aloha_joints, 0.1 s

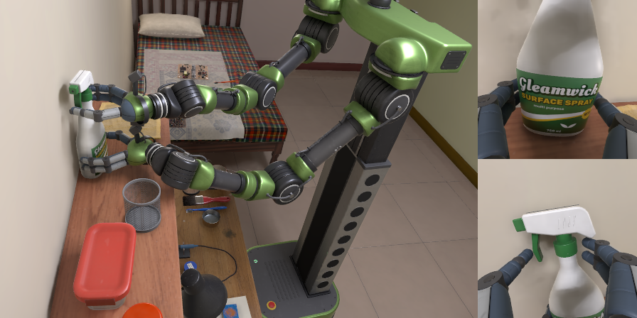R joints -37 69 45 -34 -23 125, 871 206 807, 96 -27 0, -26 -96 -11, 76, tips 0 -47 146, 12 46 147, -12 46 147. L joints 9 41 78 -106 70 -145, 867 193 659, 96 -26 -7, -26 -96 0, 98, tips 0 58 146, 12 -58 147, -12 -58 147. Torso joints 788. Camera 790 1001 1296, -28 -72 -63, -96 27 12
[0.163, 0.721, 1.358, -1.842, 1.214, -2.533, 0.78, 0.000, 0.058, 0.146, 0.012, -0.058, 0.147, -0.012, -0.058, 0.147, -0.647, 1.196, 0.791, -0.592, -0.403, 2.190, 0.60, 0.000, -0.047, 0.146, 0.012, 0.046, 0.147, -0.012, 0.046, 0.147, 0.788]

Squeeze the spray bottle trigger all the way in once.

[0.163, 0.721, 1.358, -1.842, 1.214, -2.533, 0.66, 0.000, 0.047, 0.147, 0.012, -0.048, 0.148, -0.012, -0.048, 0.148, -0.647, 1.187, 0.808, -0.582, -0.410, 2.179, 0.54, 0.000, -0.042, 0.146, 0.012, 0.043, 0.147, -0.012, 0.043, 0.147, 0.788]
